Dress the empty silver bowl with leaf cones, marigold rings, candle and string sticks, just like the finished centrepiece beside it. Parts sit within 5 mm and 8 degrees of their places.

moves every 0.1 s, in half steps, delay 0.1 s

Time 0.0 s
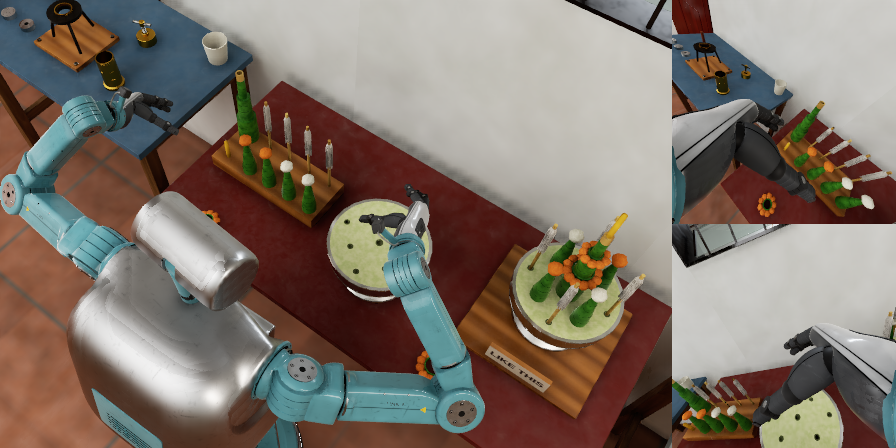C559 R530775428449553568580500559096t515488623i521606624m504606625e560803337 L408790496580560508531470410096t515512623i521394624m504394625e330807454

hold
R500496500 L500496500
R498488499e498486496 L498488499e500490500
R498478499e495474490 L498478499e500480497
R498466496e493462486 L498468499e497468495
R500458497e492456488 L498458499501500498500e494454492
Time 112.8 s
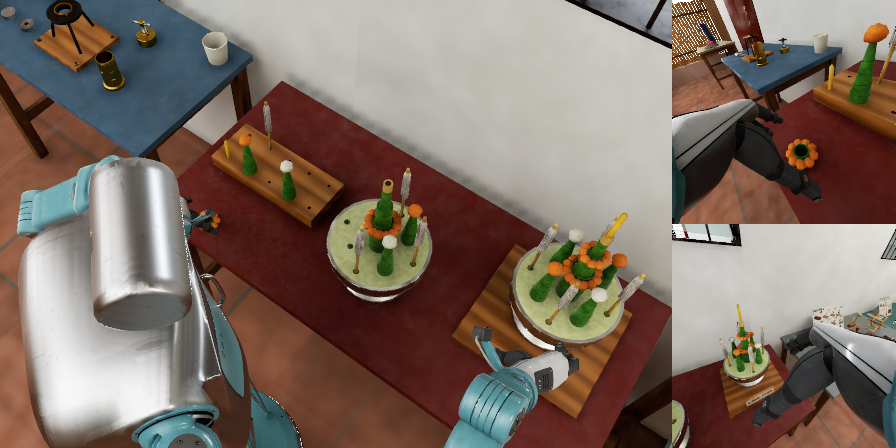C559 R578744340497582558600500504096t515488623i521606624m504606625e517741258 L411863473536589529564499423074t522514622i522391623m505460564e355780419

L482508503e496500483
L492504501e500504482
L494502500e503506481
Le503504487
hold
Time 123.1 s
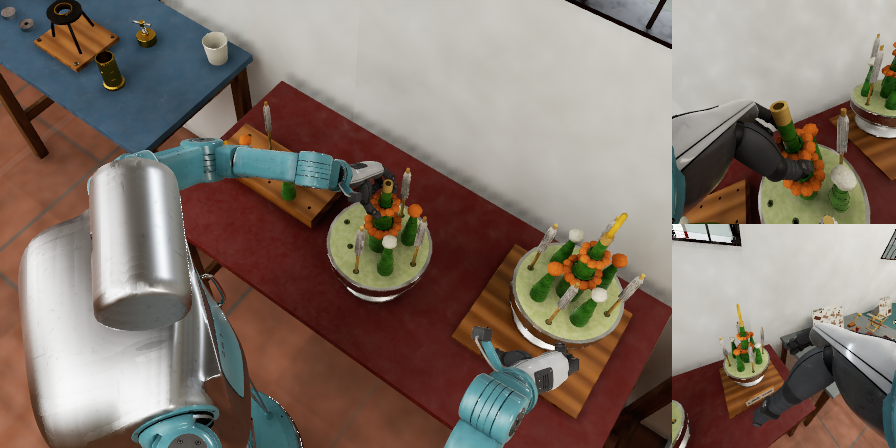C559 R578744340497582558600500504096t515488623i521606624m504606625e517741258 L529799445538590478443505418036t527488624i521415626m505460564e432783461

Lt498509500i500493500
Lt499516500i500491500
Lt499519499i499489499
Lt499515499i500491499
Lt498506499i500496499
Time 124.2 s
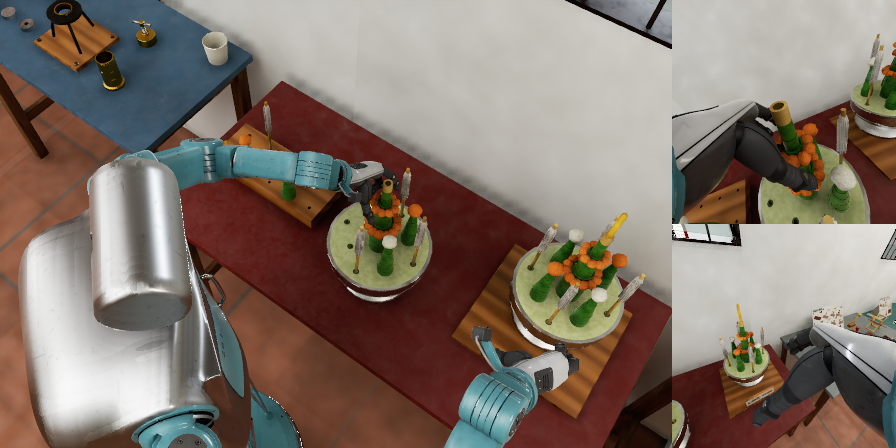C559 R578744340497582558600500504096t515488623i521606624m504606625e517741258 L529798445538590478443504418059t522505624i521403625m505460564e432783461

L464508527
L440518546502492501500
L426526558500484503500e419484530
L418532564500474503500e418482525
L416534565500466506500e425484517
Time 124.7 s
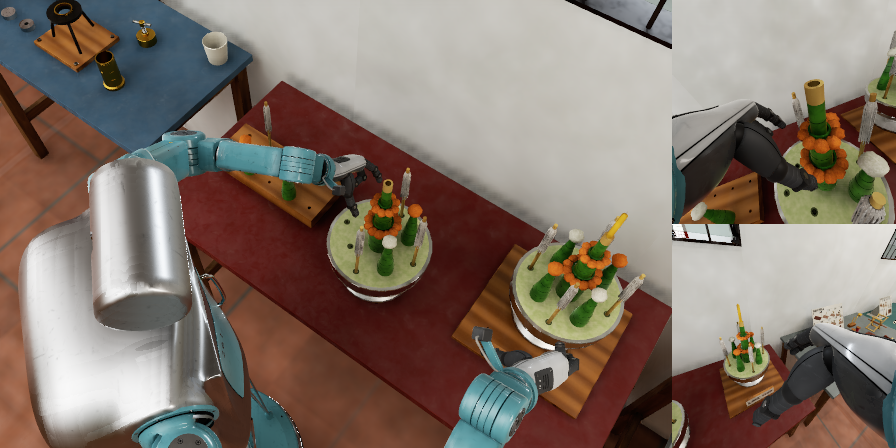C559 R578744340497582558600500504096t515488623i521606624m504606625e517741258 L516803455539590482450504414059t522505625i521403625m505460564e415780467

L417536563500462506500e433486511
L418534564500460506500
L418534564499460507500
L417534566499460507500
L418534564499460507500
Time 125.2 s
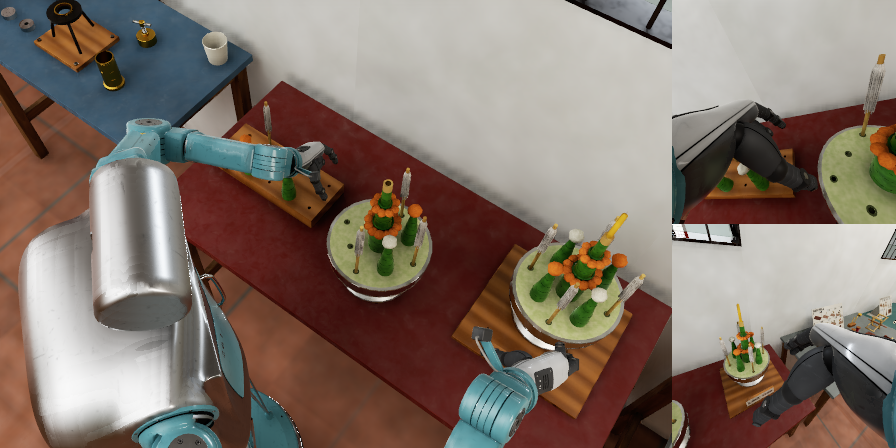C559 R578744340497582558600500504096t515488623i521606624m504606625e517741258 L494812472538592495481502402059t522505625i521403625m505460564e399776469

L421534564499460507500e453480502
L421536564498462506500e459478502
L424538564498464506500e460480500
L432538558499472504500e463484497
L444540550500480503500e470488495
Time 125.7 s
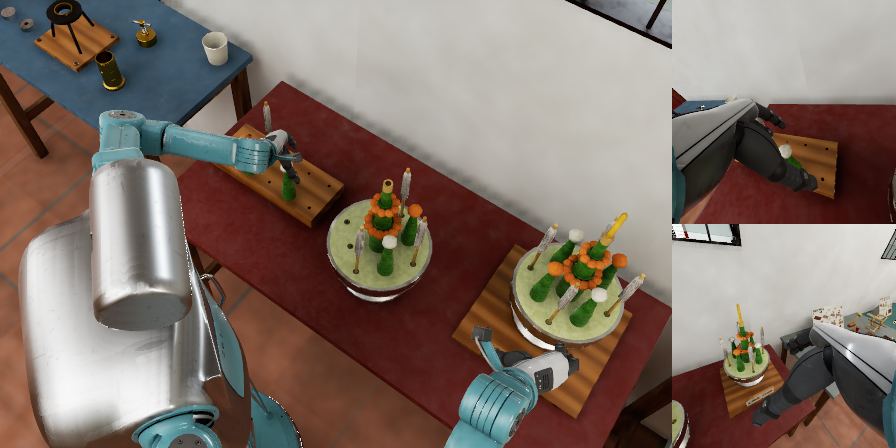C559 R578744340497582558600500504096t515488623i521606624m504606625e517741258 L472822491534594505516500401059t522505625i521403625m505460564e387770469

L467546535500488503500e487504491
L492552522e505520488
L509550511
L515546505
L511534502
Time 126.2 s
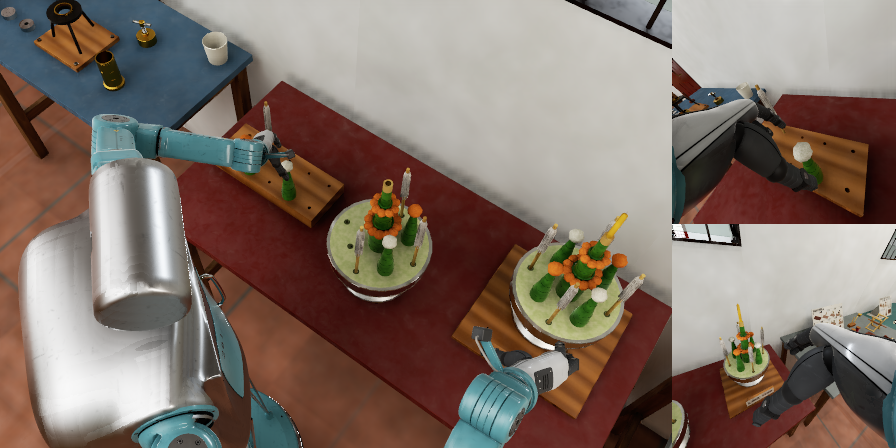C559 R578744340497582558600500504096t515488623i521606624m504606625e517741258 L469833496532594507522500402059t522505625i521403625m505460564e388775466

L507524501
L504512501
hold
L500502500
hold
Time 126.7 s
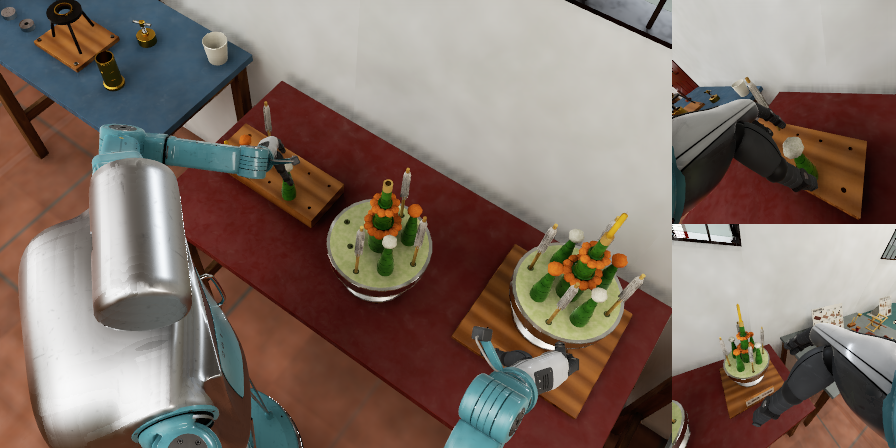C559 R578744340497582558600500504096t515488623i521606624m504606625e517741258 L471838497532594507522500402059t522505625i521403625m505460564e389777464

hold
hold
Lt499486500i500510501
Lt498474502i501515502
Lt499474501i501515501
Lt500479499i501515500
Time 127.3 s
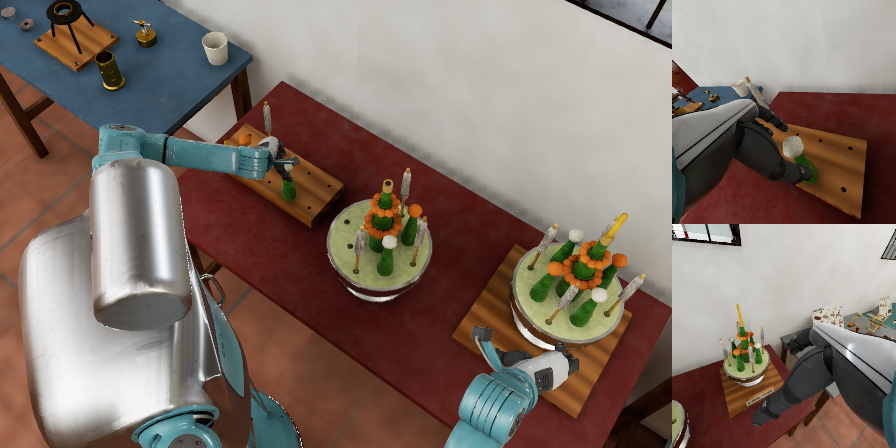C559 R578744340497582558600500504096t515488623i521606624m504606625e517741258 L471838496532594507522500402027t521481626i522418627m505460564e389777464

Li500514499
Li499512499
Li499511499
Li499510499
Lt500497500i500511499
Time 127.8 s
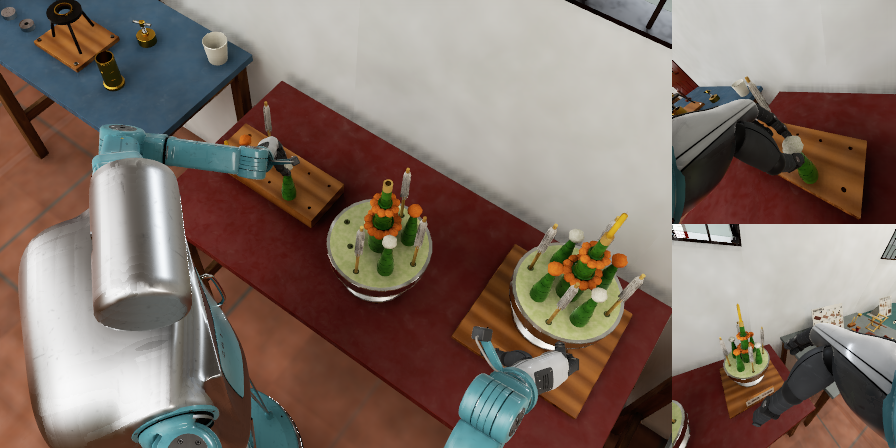C559 R578744340497582558600500504096t515488623i521606624m504606625e517741258 L471838496532594507522500402014t521475625i521432626m505460564e389777464

Lt500493499i500511498
Lt500490498i500513496
L500500500t500487497
Lt500485497i499510497
L500490500
L500472500
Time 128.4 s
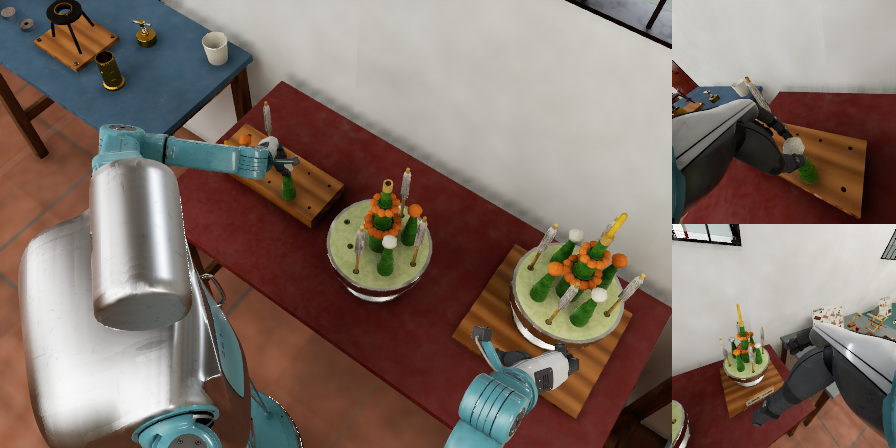C559 R578744340497582558600500504096t515488623i521606624m504606625e517741258 L471836496532594507522500402013t520475625i521434626m505460564e389777464

L500456500
L500444500e496470520
L508440497500502500500e503470521
L522438490500506500500e513478519
L541440480500514500500e523488517
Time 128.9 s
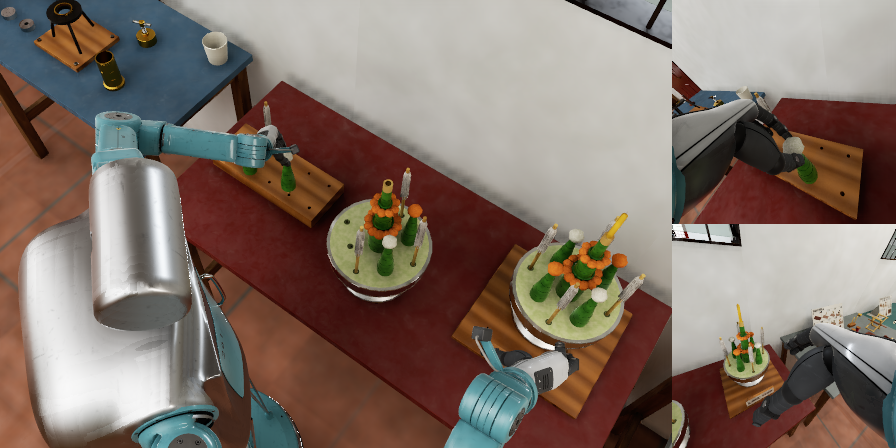C559 R578744340497582558600500504096t515488623i521606624m504606625e517740258 L472823496533594507520500402012t520474625i521434626m505460564e389771469

L556442472500524500500
L564446468500534500500
L563450470500538500500
L560456473500538500500
L559458471498538499500
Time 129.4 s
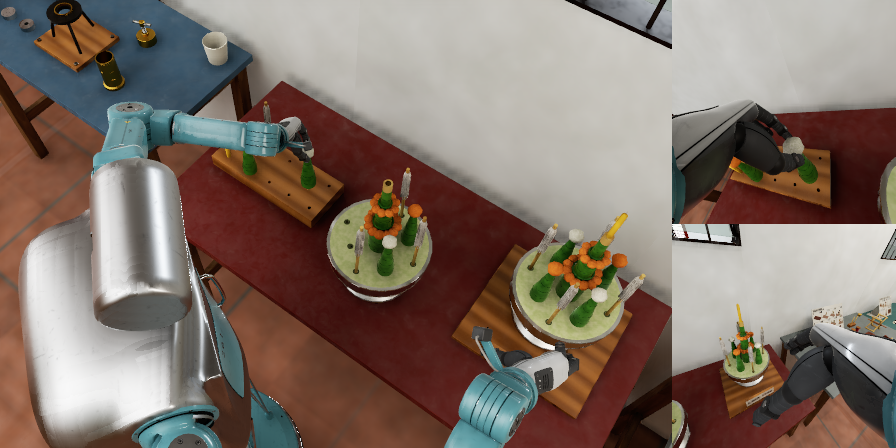C559 R578744340497582558600500504096t515488623i521606624m504606625e517741258 L488810488533594498492501400012t520474625i521434626m505460564e397769473

L562456471498538499500
L562456471500538500500
L562458471500540500500
L560462470498540499500
L563468467498538499500
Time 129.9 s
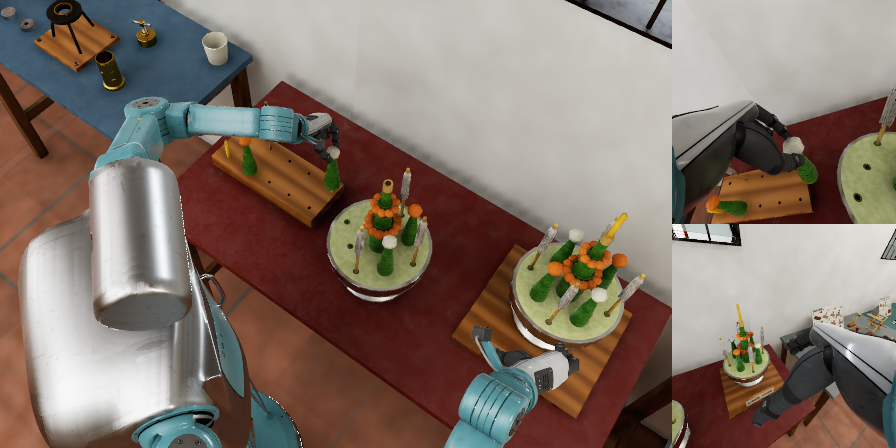C559 R578744340498582558600500504096t515488623i521606624m504606625e517741258 L504799480530594486458500409012t520474625i521434626m505460564e407768474

L564474465498538499500
L569486459498534499500
L574502450501530498500
L567510452501520498500
L548510465498510499500
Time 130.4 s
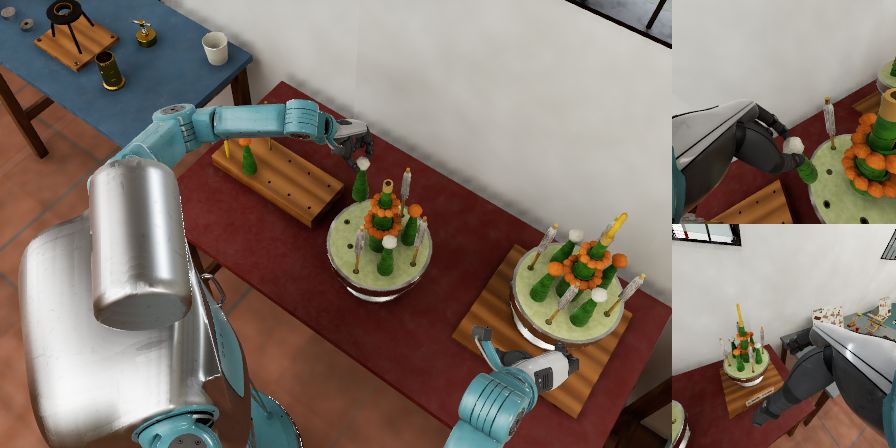C559 R578744340497582558600500504096t515488623i521606624m504606625e517741258 L521797468525594479435500424012t520474625i521434626m505460564e423772471

L527506481498504499500
L513504490
L507504495
hold
hold
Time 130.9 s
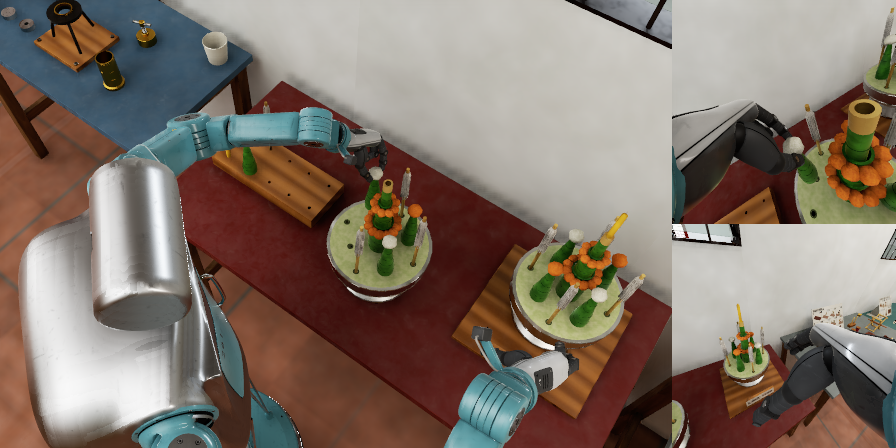C559 R578744340497582558600500504096t515488623i521606624m504606625e517741258 L525798465525594478433500426012t520474625i521434626m505460564e427774469

hold
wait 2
L501500498
L502500494
L505502491
L506504490
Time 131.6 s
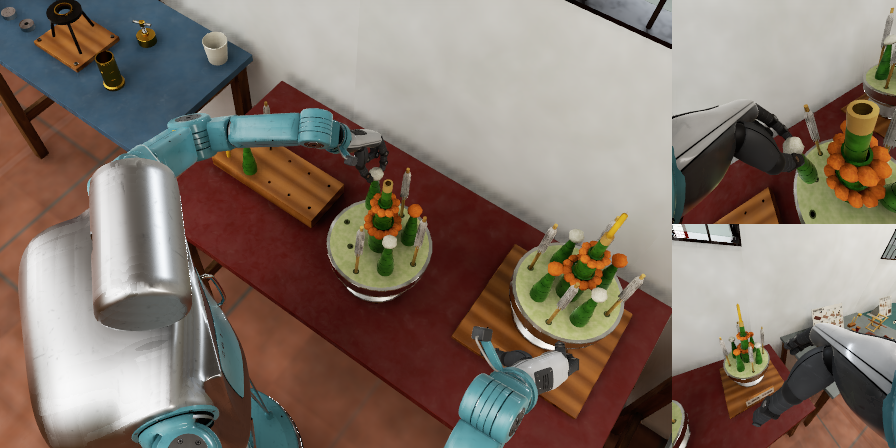C559 R578744340497582558600500504096t515488623i521606624m504606625e517741258 L526798464525594478433500425012t520474625i521434626m505460564e427774469

L505506491
L502506494
L501510498
L500510500
L500512500
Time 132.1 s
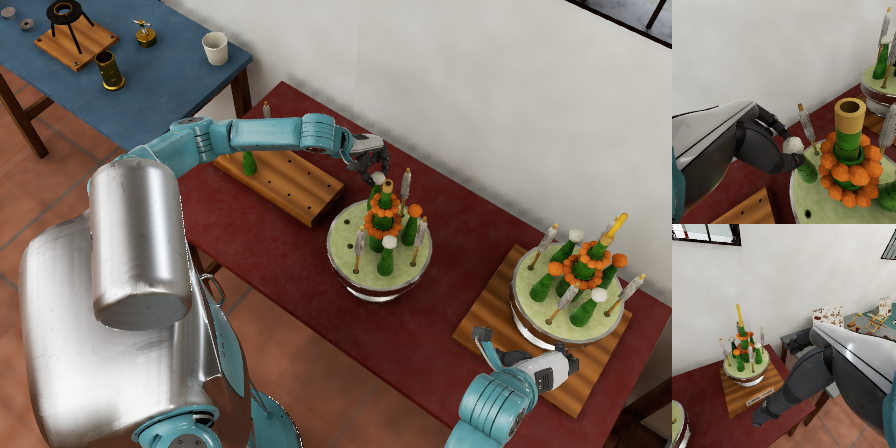C559 R578744340497582558600500504096t515488623i521606624m504606625e517741258 L526800463525594478433500426012t520474625i521434626m505460564e428776468

L500512500
L500512500
L502510501
L502510501499500502500
L503510503
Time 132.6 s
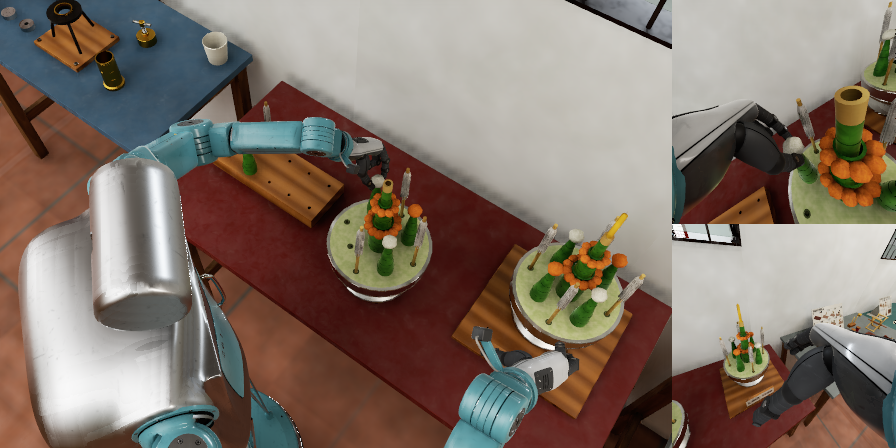C559 R578744340497582558600500504096t515488623i521606624m504606625e517741258 L527803463525594477433500425012t520474625i521434626m505460564e428776467

L503510503499500502500
L502510501
L500512500
L500512500
L500512500
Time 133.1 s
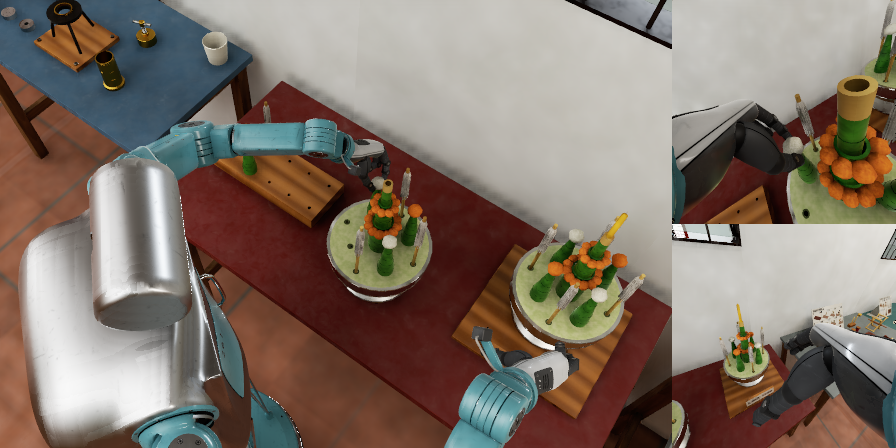C559 R578744340497582558600500504096t515488623i521606624m504606625e517741258 L527806464524594477433498425012t520474625i521434626m505460564e428777467

L500510500
L500512500
L499512502
L499512502e497498503
L500510500
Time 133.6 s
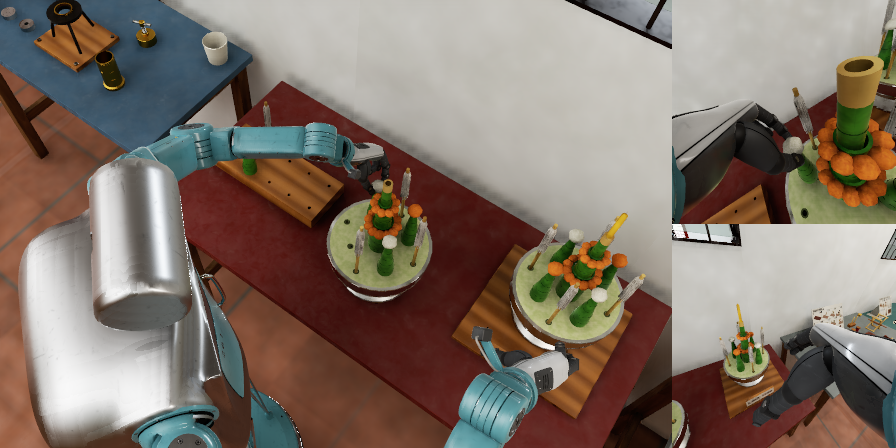C559 R578744340497582558600500504096t515488623i521606624m504606625e517741258 L527809464524594477433498426012t520474625i521434626m505460564e427778466

L500506500
L500504500
hold
hold
hold
Lt505516499i500491500
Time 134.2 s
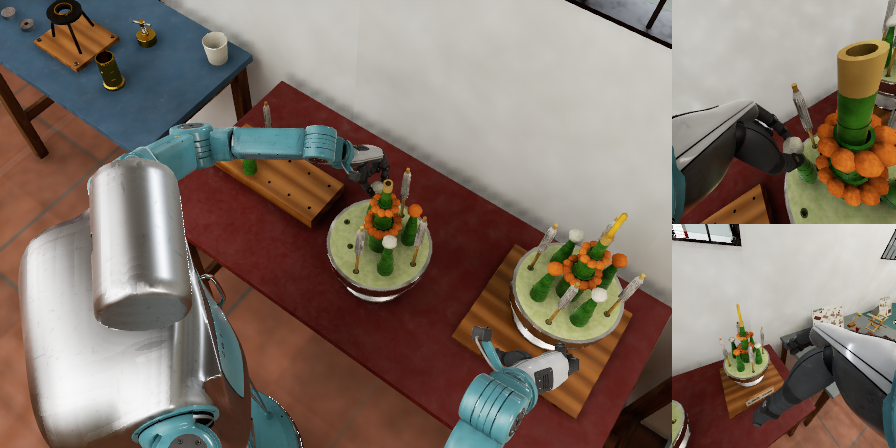C559 R578744340497582558600500504096t515488623i521606624m504606625e517741258 L527810464524594477433499425013t520474625i521433626m505460564e427778467

Lt508518499i499492500
Lt510521498i499492499
Lt501509499i500492500
Lt495498500i501495500
Lt493493501i501498500
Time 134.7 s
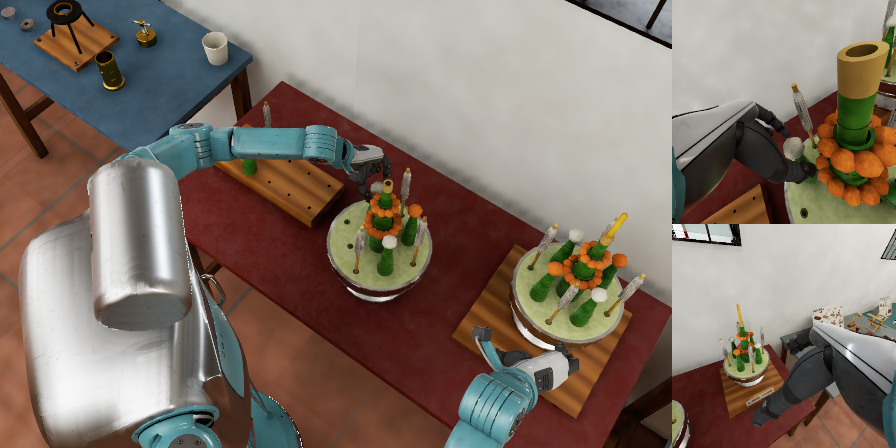C559 R578744340497582558600500504096t515488623i521606624m504606625e517741258 L527810464524594477433499425035t525491624i521422626m505460564e427778467

Lt495493501
hold
Lt499497500
hold
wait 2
L482502511
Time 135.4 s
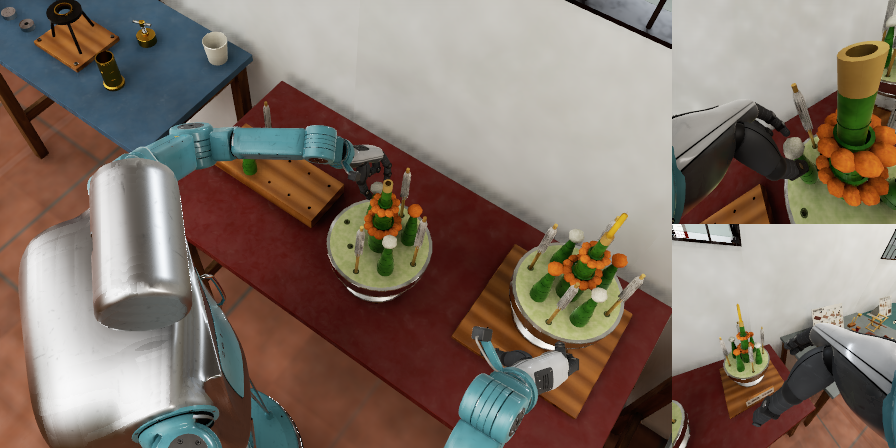C559 R578744340497582558600500504096t515488623i521606624m504606625e517741258 L527810464524594477433499425028t522485625i521423626m505460564e427778467

L462502526500496500500
L437504543500490500500
L419508552500484500500
L409512554500474500500
L407512550500468500500
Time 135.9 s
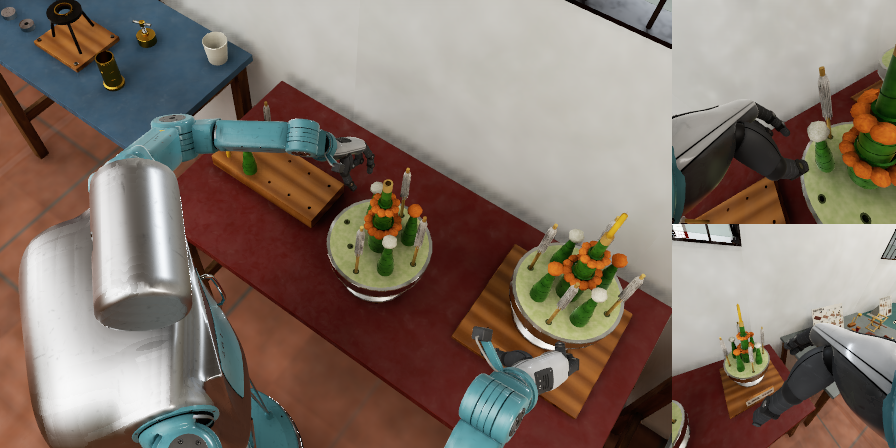C559 R578744340497582558600500504096t515488623i521606624m504606625e517741258 L510812474527594480443499418028t522485625i521423626m505460564e410774471

L414512545500464500500
L419510542502462501500e440468509
L422510541502460501500
L422510541502460501500
L422512541500460503500
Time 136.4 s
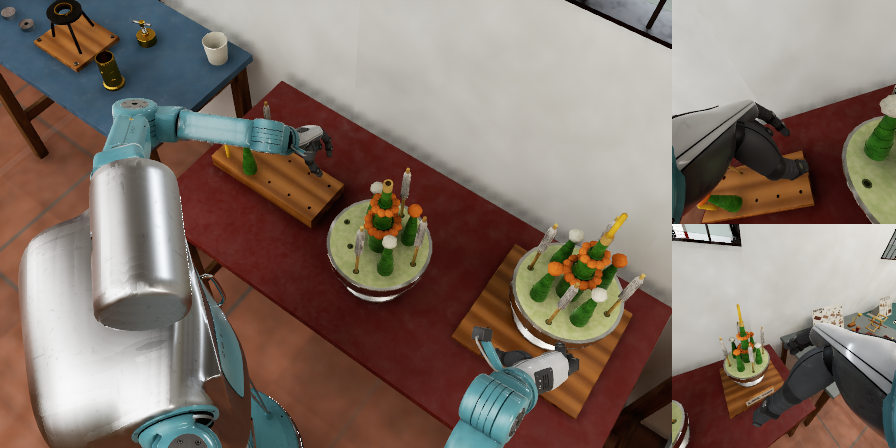C559 R578744340497582558600500504096t515488623i521606624m504606625e517741258 L491814485532594489470499405028t522485625i521423626m505460564e394766473

L422512541500460503500
L422512541502460501500
L422512541502460501500e458482493
L422512541502460501500e461488490
L424512540500462500500
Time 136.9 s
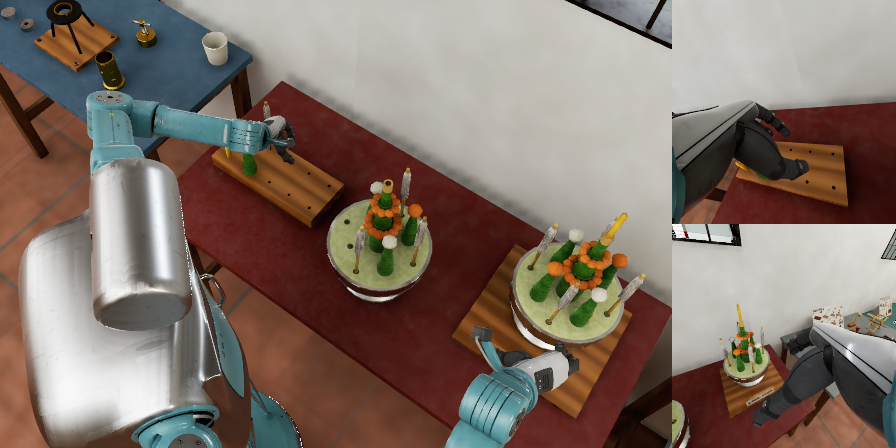C559 R578744340497582558600500504096t515488623i521606624m504606625e517741258 L469817497533594503509500400028t522485625i521423626m505460564e383761472

L424514540499462502500
L425514541500460503500
L423516544502460501500
L420518547502464501500e471510475
L425524544502472501500e473504479
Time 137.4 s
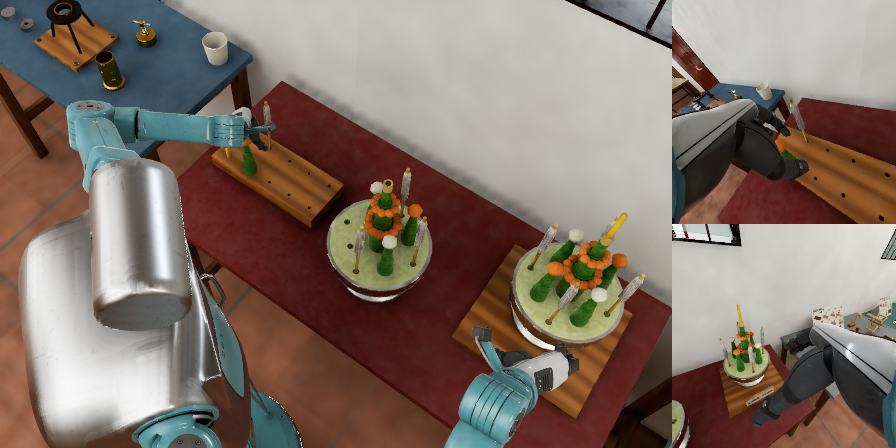C559 R578744340497582558600500504096t515488623i521606624m504606625e517741258 L451821507531594512539499408028t522485625i521423626m505460564e374764465

L439530540502480501500
L464540530502488501500
L489546522502494501500
L507550514
L511544509
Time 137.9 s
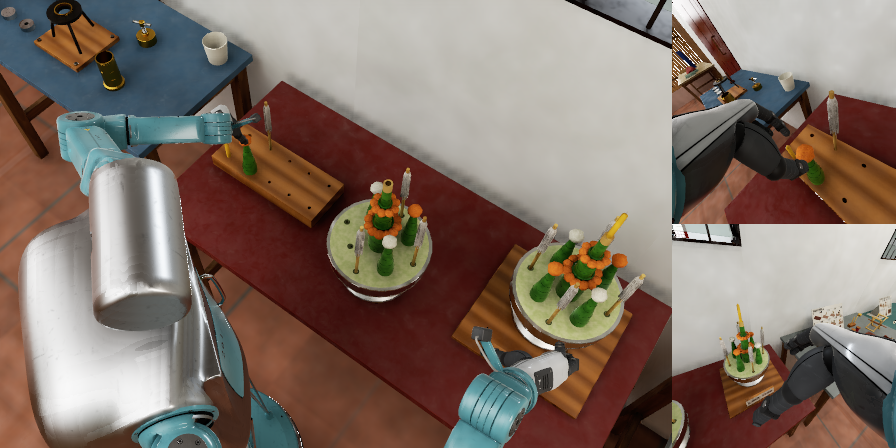C559 R578744340497582558600500504096t515488623i521606624m504606625e517741258 L441832516528595517551501414028t522485625i521423626m505460564e374768463

L510534506e517512504
L507522504
L504512501
hold
L500502500
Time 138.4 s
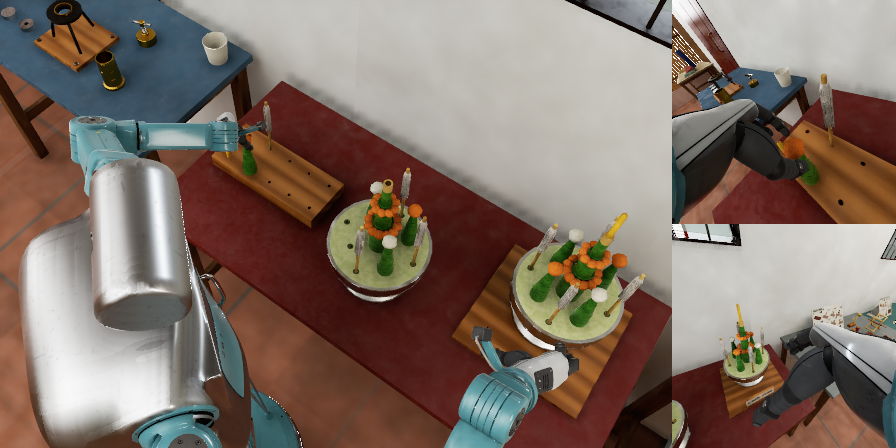C559 R578744340497582558600500504096t515488623i521606624m504606625e517741258 L443837517528595517551501414028t522485625i521423626m505460564e377770463

hold
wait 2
Lt499487500i500509500
hold
Li500509500
Lt500496500i500506500
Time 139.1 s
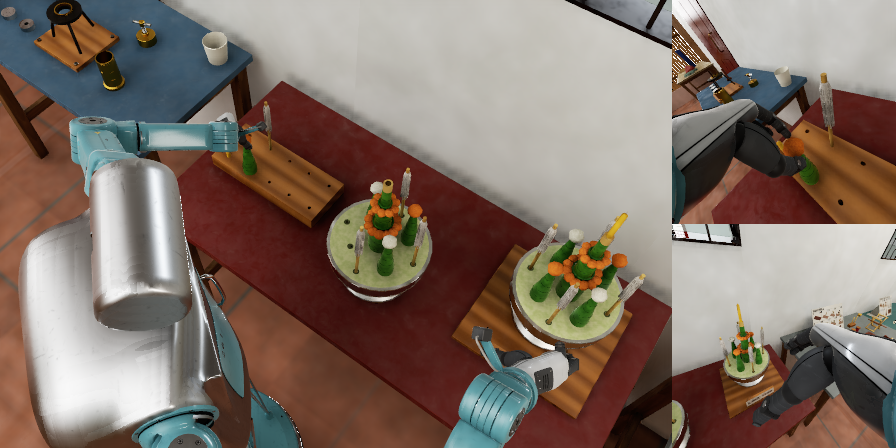C559 R578744340497582558600500504096t515488623i521606624m504606625e517741258 L443837517528595517551501414014t521474625i521430626m505460564e377770463

Lt501497499i500508499
Lt501495499i499510499
Lt501493498i499510498
Lt501490497
Lt501488497
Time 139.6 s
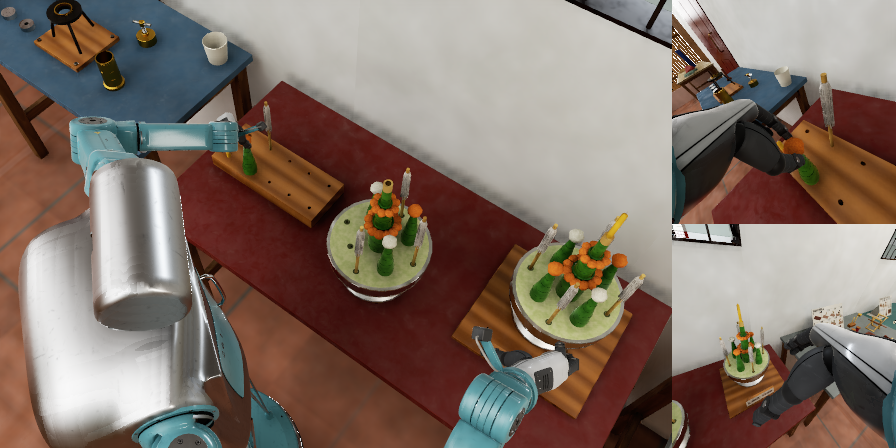C559 R578744340497582558600500504096t515488623i521606624m504606625e517741258 L443837517528595517551501414013t521475625i521434626m505460564e377770463

Lt501485496
hold
hold
L500482500
L500462500
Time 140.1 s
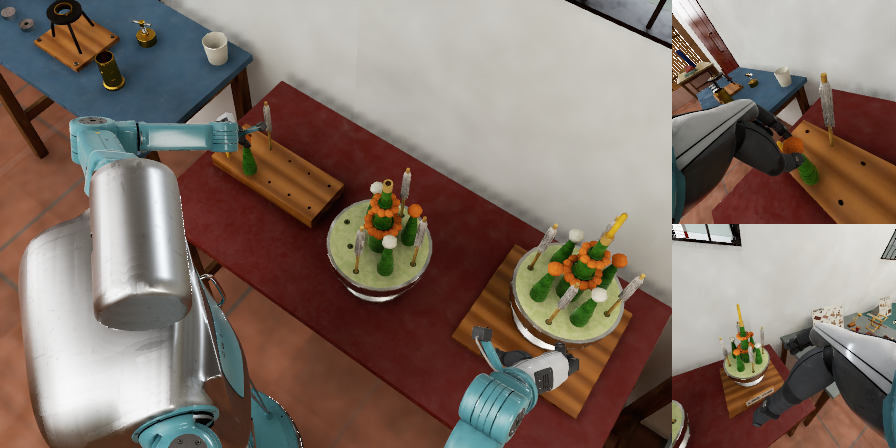C559 R578744340497582558600500504096t515488623i521606624m504606625e517741258 L443836517528595517551501414012t520473624i521432626m505460564e376770463

L500448500
L501444498e491472511
L509442489497502500500
L521444479497504500500
L538450459500512500500
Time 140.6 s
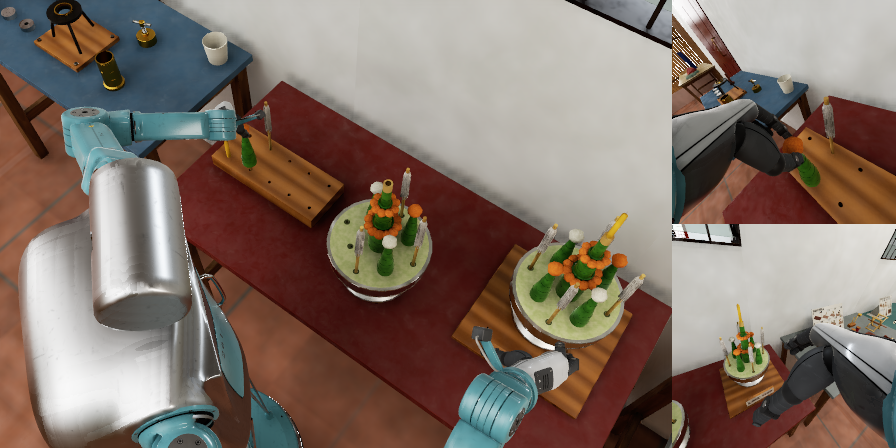C559 R578744340497582558600500504096t515488623i521606624m504606625e517741258 L445822515528595516550500413011t521472624i521432626m505460564e374764465

L552456442500518500500e513486516
L561460431500526500500e517482520
L564462431500534500500e521480521
L564464431500538500500e521480521
L563466430498538499500e527478523
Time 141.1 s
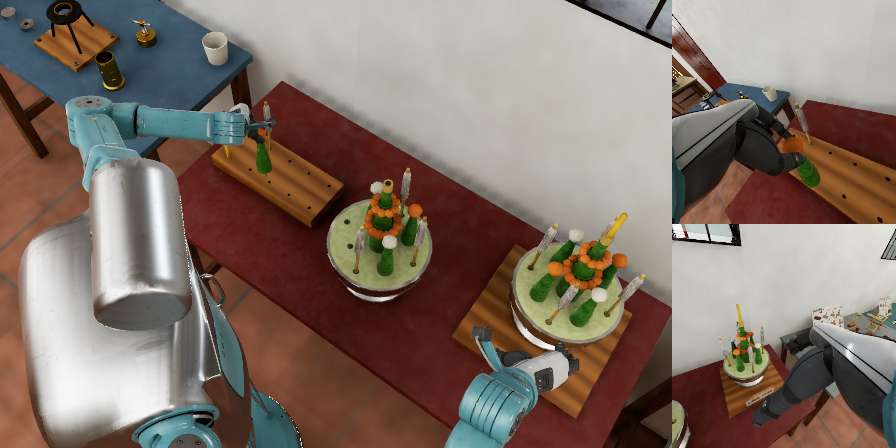C559 R578744340497582558600500504096t515488623i521606624m504606625e517741258 L458812500531595510530501405011t521472624i521432626m505460564e379760470

L563468430498538499500
L566470430497538500500
L566470430499538502500
L566470430500538500500
L566470430498538499500
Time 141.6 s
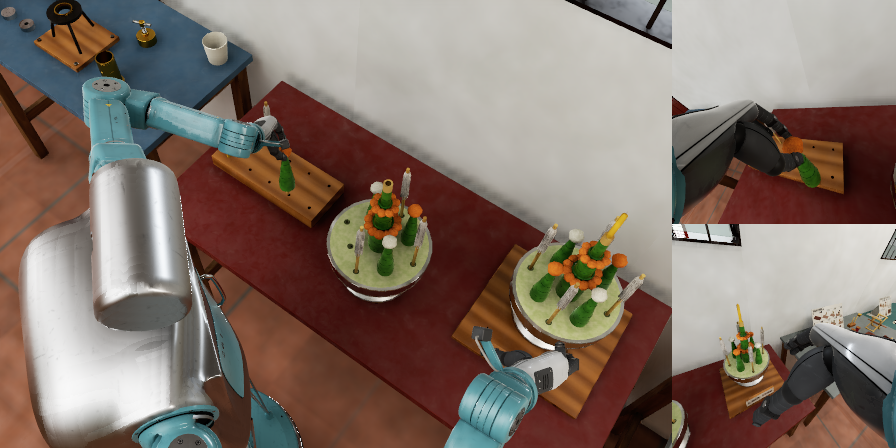C559 R578744340498582558600500504096t515488623i521606624m504606625e517741258 L476803479532595499493501400011t521472624i521432626m505460564e389755477

L567470428498536499500
L567470428498538499500
L568472430498538499500
L571480427498536499500
L575488425498532499500
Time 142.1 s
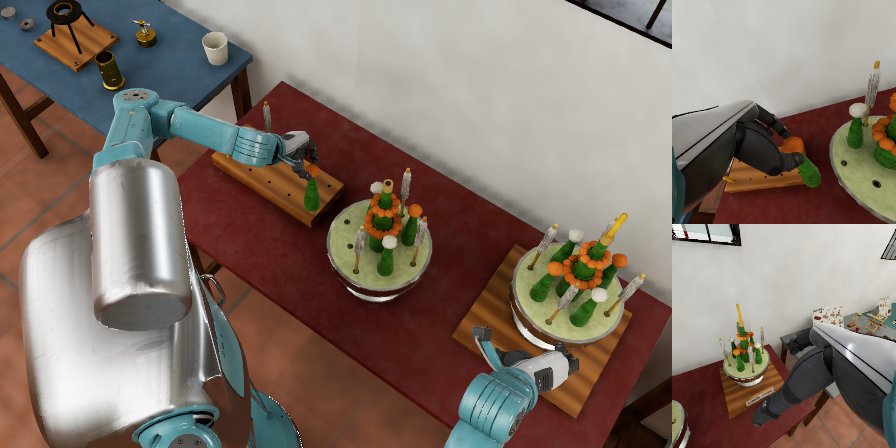C559 R578744340498582558600500504096t515488623i521606624m504606625e517741258 L494796460530595487461500408011t521472624i521432626m505460564e405768474

L573500428498524499500
L567508434500516500500
L550510451500508500500
L532508469
L516506485
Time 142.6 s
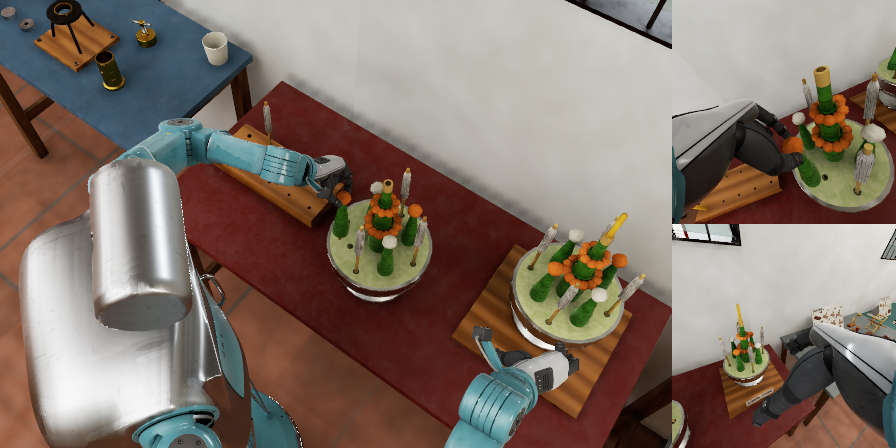C559 R578744340497582558600500504096t515488623i521606624m504606625e517741258 L509798446527595484450500414011t521472624i521432626m505460564e423778467

L508504491498502499500
hold
L501500498
hold
hold
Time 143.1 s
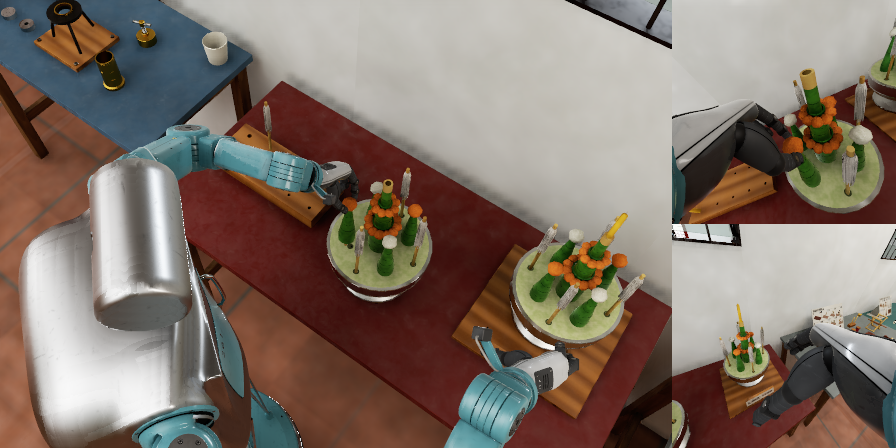C559 R578744340497582558600500504096t515488623i521606624m504606625e517741258 L510798444528595483449499414011t521472624i521432626m505460564e424779466

hold
L503500500
L507500501
L510502501
L511502502
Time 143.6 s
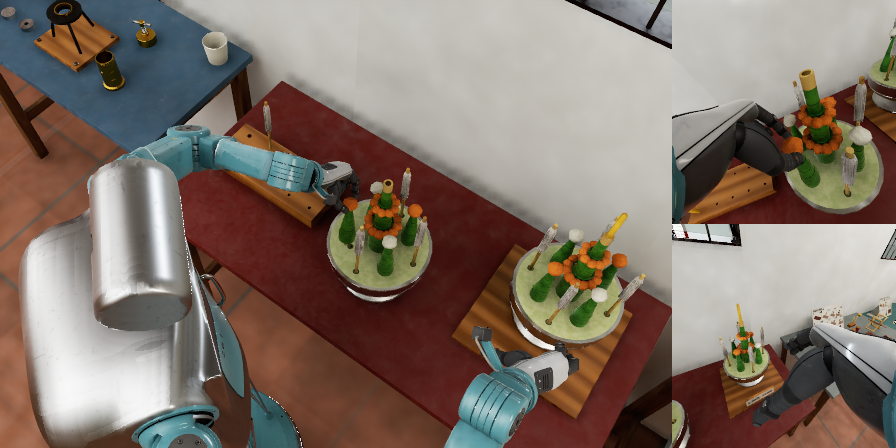C559 R578744340497582558600500504096t515488623i521606624m504606625e517741258 L511798445528595483449499414011t521472624i521432626m505460564e425779466

L510504501
L509506502
L506510502
L503510500
L500512500
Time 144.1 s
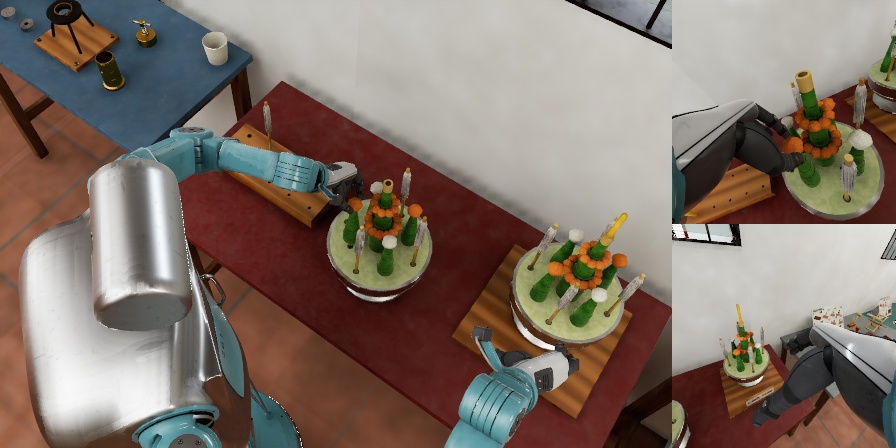C559 R578744340497582558600500504096t515488623i521606624m504606625e517741258 L513800445528595483449499414011t521472624i521432626m505460564e426780465

L500510500
L498510499501498498500
L498510496e497498500
L498510493504500498500
L497506495505500497500
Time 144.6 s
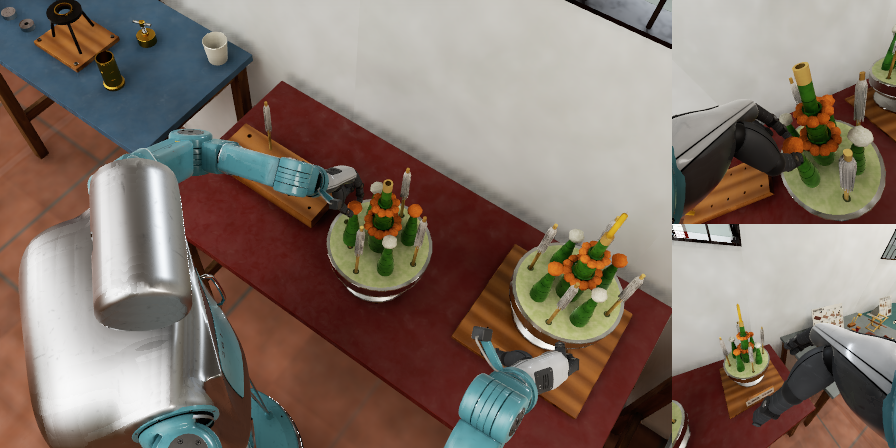C559 R578744340497582558600500504096t515488623i521606624m504606625e517741258 L513803444529594484450500414011t521472624i521432626m505460564e425780465

L494508492505500497500
L495506490504500498500
L497508492504500498500
L498510496
L498512499
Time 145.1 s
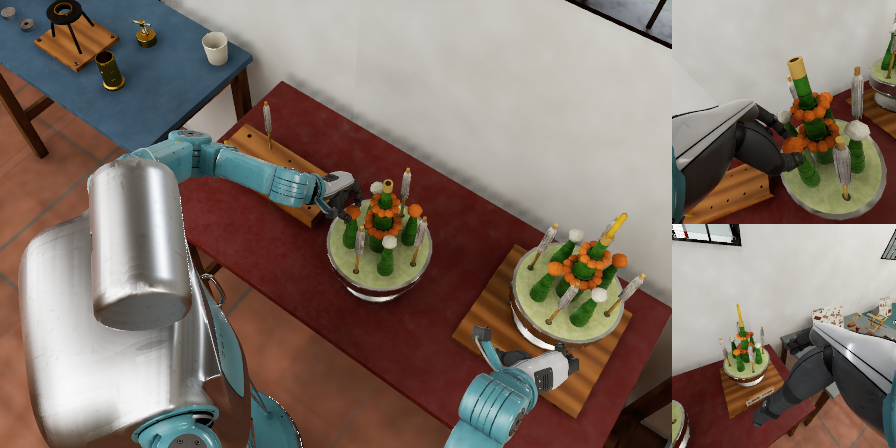C559 R578744340497582558600500504096t515488623i521606624m504606625e517741258 L512805443531594488450505414011t521472624i521432626m505460564e424782464

L500512500
L500512500
L500510500
L500510500
L500510500
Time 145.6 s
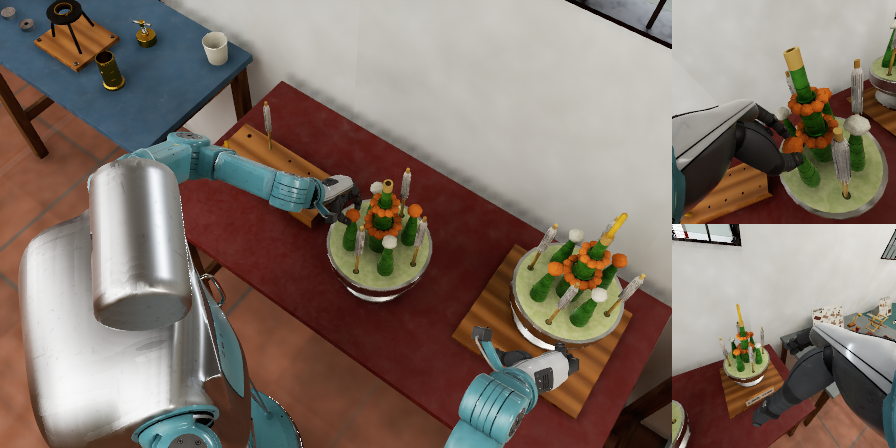C559 R578744340497582558600500504096t515488623i521606624m504606625e517741258 L512807443531594488450505414011t521472624i521432626m505460564e423783463

L500512500
L500512500
L498508499
L498504499
L500502500
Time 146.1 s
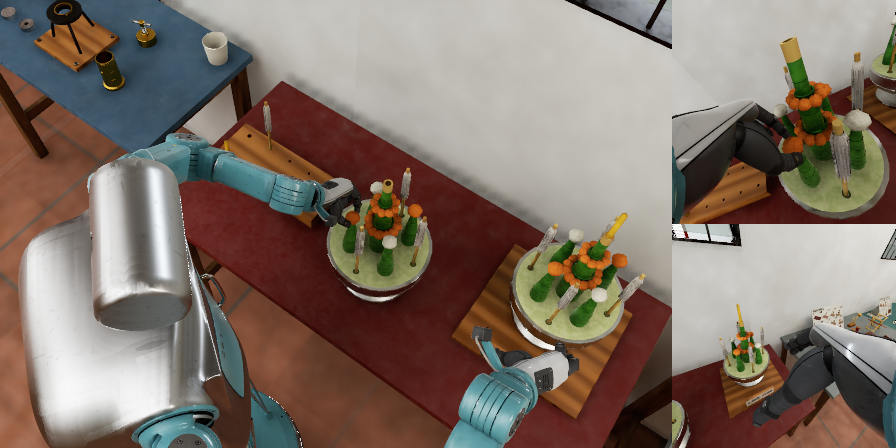C559 R578744340497582558600500504096t515488623i521606624m504606625e517741258 L512810443531594488450506414011t521472624i521432626m505460564e422783463

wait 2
Lt503509500i500492500
Lt506519499i500490500
Lt508520499i499490500
Lt502513499i500493499
Lt497500500i500498499
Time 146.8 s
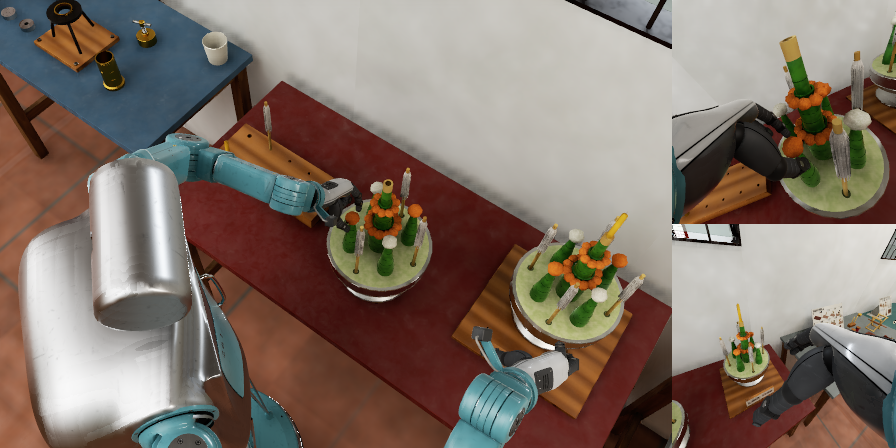C559 R578744340497582558600500504096t515488623i521606624m504606625e517741258 L512810443531594488450505414033t527489623i520422626m505460564e422783463

Lt494495501i501501499
hold
Lt498497501
hold
hold
